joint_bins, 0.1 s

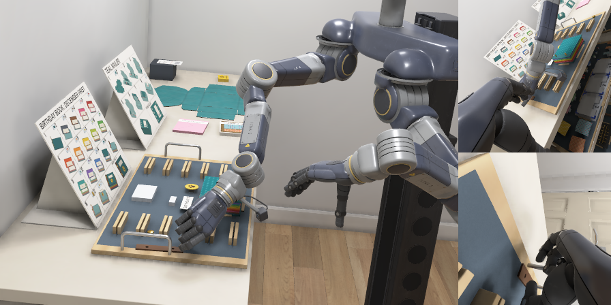R joints -29 81 -124 43 39 -36 35, 590 231 34, 67 -24 -71, 33 94 0, 18, tips 16 24 106, 17 70 107, 6 44 74, -9 40 66, -22 40 60. L joints 101 61 -59 93 111 -100 -62, 337 409 206, 14 -22 -97, -54 80 -26, 96, tips 15 12 123, 21 -106 124, 4 -106 125, -13 -107 122, -28 -104 102. Torso joints 560. Base. Camera 835 1600 763, -23 -91 -34, -97 22 7

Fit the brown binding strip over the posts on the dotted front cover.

127 125 128 123 128 131 127 47 128 128 128 128 128 128 128 128 128 128 128 128 128 128 128 128 128 128 128 128 128 128 255 128 128 128 128 128 128 128 128 128 128 128 128 128 128 128 128 128 128 128
